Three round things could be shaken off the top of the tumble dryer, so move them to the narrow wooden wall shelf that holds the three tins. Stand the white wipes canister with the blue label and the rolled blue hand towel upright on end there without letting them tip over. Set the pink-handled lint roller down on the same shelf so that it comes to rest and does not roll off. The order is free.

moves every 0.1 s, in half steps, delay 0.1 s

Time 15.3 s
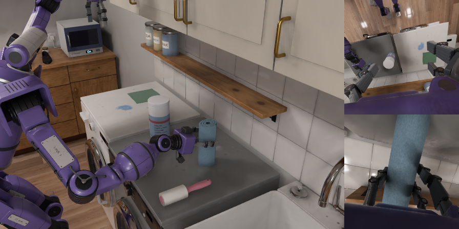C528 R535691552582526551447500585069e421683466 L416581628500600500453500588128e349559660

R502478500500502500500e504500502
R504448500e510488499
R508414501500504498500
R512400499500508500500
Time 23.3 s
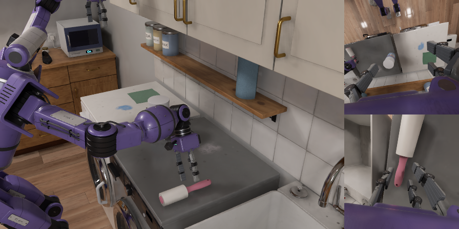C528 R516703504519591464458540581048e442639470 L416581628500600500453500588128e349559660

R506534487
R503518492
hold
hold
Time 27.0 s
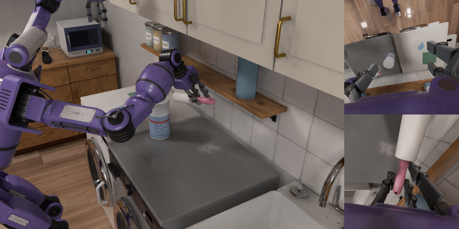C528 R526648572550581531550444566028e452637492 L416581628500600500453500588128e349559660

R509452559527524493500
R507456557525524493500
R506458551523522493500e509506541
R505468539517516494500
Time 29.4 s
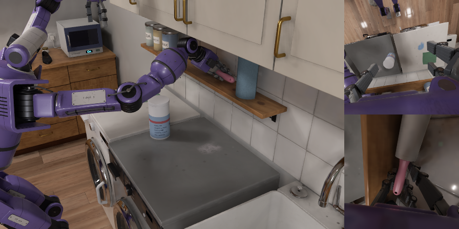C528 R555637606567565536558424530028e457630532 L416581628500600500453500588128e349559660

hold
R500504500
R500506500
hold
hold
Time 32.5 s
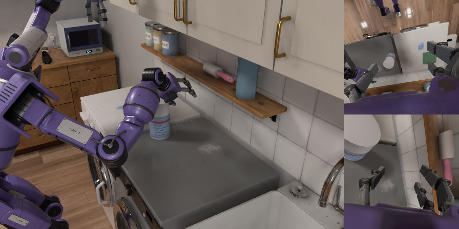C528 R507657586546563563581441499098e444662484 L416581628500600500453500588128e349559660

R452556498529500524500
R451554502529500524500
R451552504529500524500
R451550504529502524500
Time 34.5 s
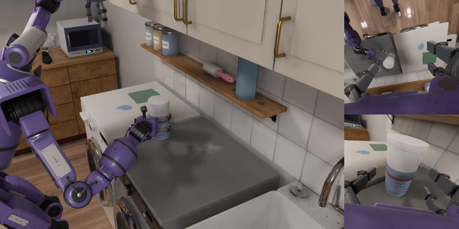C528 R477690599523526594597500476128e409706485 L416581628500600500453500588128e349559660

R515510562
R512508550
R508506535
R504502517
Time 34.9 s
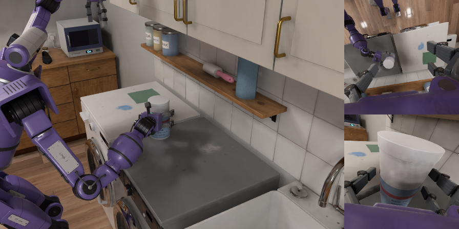C528 R480692612523526594597500476128e414707496 L416581628500600500453500588128e349559660

hold
R500500500
R500500500500500500471
hold
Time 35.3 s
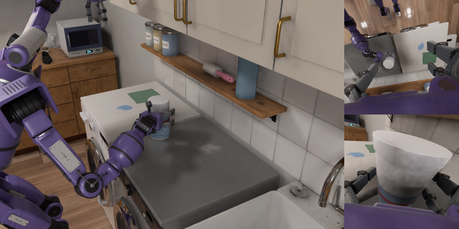C528 R481692615523526594597500476128e415707498 L416581628500600500453500588128e349559660

hold
hold
hold
hold
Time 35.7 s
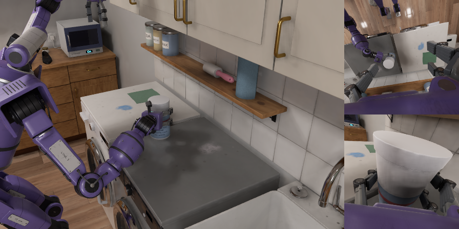C528 R481692615523526594597500476103e415707498 L416581628500600500453500588128e349559660

hold
R500502500500500500494
hold
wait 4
R502478500
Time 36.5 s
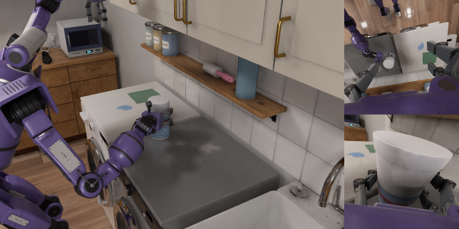C528 R481692614523526594597500476103e415707498 L416581628500600500453500588128e349559660

R505450505
R518420518500504498500e539478529
R527412529500506498500e547472544
R532408536500506500500e552466551
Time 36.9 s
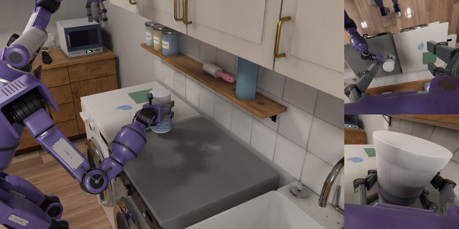C528 R483681617525526593597500474103e419704500 L416581628500600500453500588128e349559660

R536410539502508500500
R535410540502510498500
R531408540500512498500
R528404538500514500500
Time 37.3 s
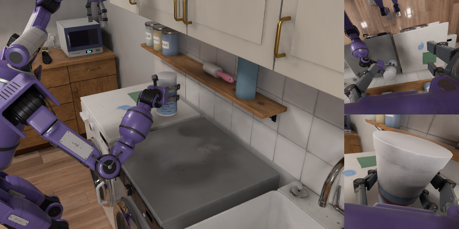C528 R491662626531526592595500468103e431696512 L416581628500600500453500588128e349559660

R524404535500516500500
R520404533500516500500
R516402532502518498500
R513400530502520498500
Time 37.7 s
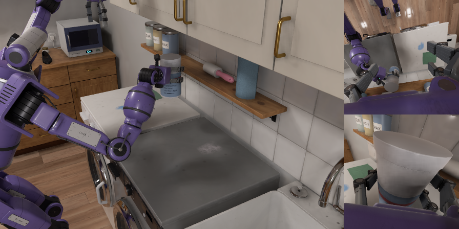C528 R497641634541526587590500457103e440684525 L416581628500600500453500588128e349559660

R509400527500520500500e524440567
R505406525500520500500
R501416522500520500500
R500436516500516500500
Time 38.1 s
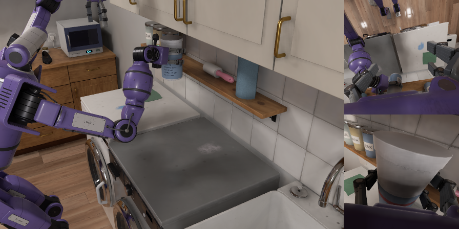C528 R499620640554526580583500444103e446671539 L416581628500600500453500588128e349559660

R499454510500510498500
R500478504
hold
hold
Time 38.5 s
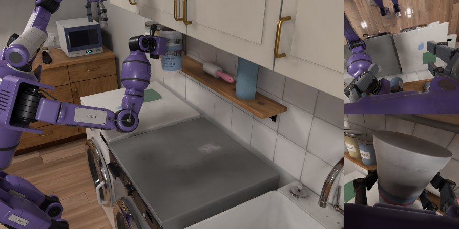C528 R499612642560526576579500438103e448663546 L416581628500600500453500588128e349559660

hold
R523500511
R547500526
R566502536
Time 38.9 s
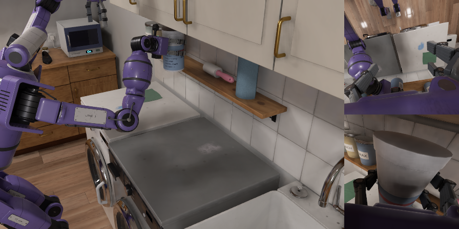C528 R503613644560526576579500438103e448663546 L416581628500600500453500588128e349559660

R576502541
R580504542502502500500
R576502539
R564502534e496460536
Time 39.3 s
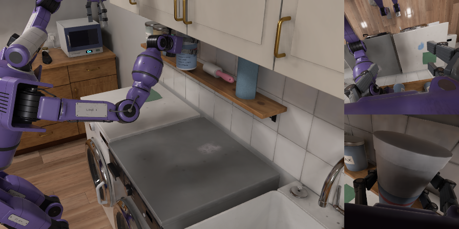C528 R520614653560526576579500438103e448655552 L416581628500600500453500588128e349559660

R549500526
R526504515
R509508505
R502510500
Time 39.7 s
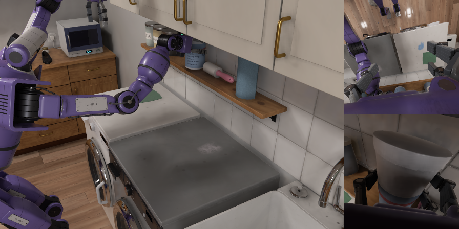C528 R529616658560526576578500438103e448648557 L416581628500600500453500588128e349559660

R500512500
hold
hold
hold
R500506500500500500526
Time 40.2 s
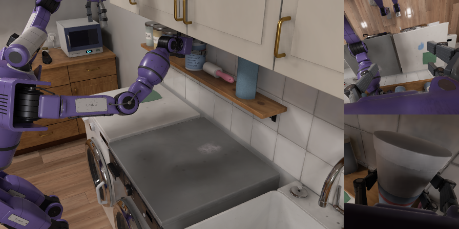C528 R529617658560525576578500438103e448649557 L416581628500600500453500588128e349559660

hold
hold
hold
hold
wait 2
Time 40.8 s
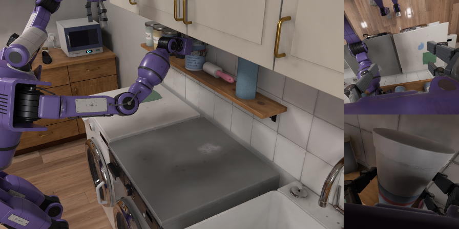C528 R529618658560526576578500438128e448649557 L416581628500600500453500588128e349559660

hold
R498500498
R486500482
R474498465
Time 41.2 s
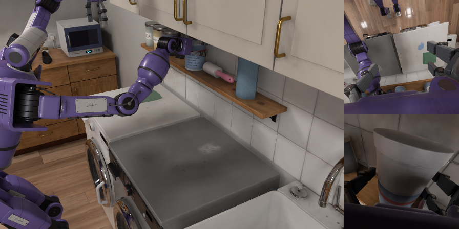C528 R529618657560525576578500438128e448649557 L416581628500600500453500588128e349559660

R460496449
R449496438
R442496433
R437496434e500542454
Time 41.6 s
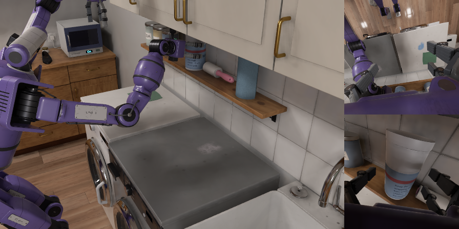C528 R519617645560525576578500438128e449658548 L416581628500600500453500588128e349559660

R436498444e496536463
R441500457e498528469
R453500470e498518480
R468500482e497510490
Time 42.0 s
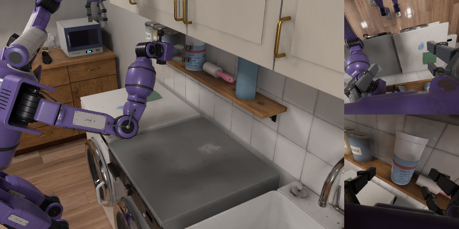C528 R506617634560525576578500438128e448666539 L416581628500600500453500588128e349560660

R485500490
R496500498
hold
hold
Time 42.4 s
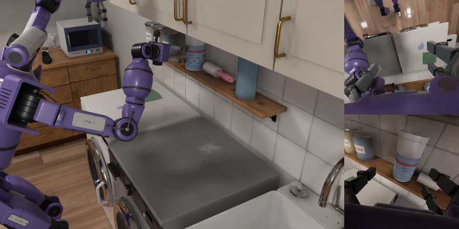C528 R503617632560525576578500438128e448668537 L416581628500600500453500588128e349559660

hold
hold
hold
hold
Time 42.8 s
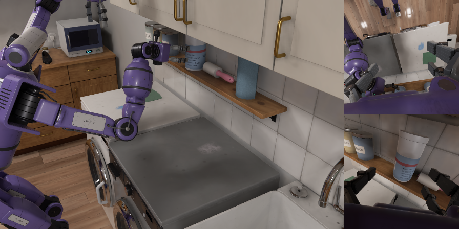C528 R503617632560525576578500438128e448668538 L416581628500600500453500588128e349559660

hold
hold
hold
hold
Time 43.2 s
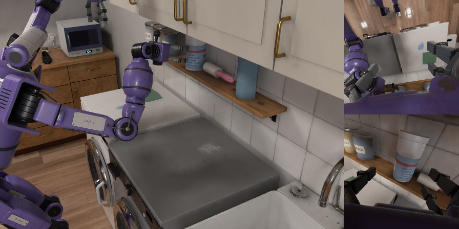C528 R503617632560525576578500438128e448668538 L416581628500600500453500588128e349559660

done
